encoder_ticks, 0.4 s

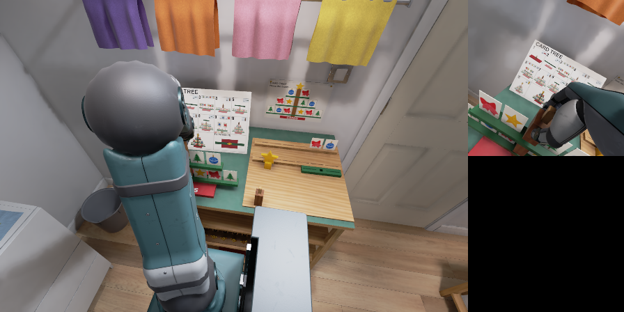R joints 71 9 128 4 25, 247 -448 1079, 26 1 -96, 0 -100 -1, 27, tips 15 24 124, 21 65 126, 4 66 125. Torso joints 699. Base. Head -80 47. Camera -46 94 1650, 12 -67 -73, -98 -17 0
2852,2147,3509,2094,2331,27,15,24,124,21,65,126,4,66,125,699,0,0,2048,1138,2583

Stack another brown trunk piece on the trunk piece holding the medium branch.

2852,2160,3515,2074,2330,12,17,44,119,20,52,121,4,60,123,699,0,0,2048,1138,2583
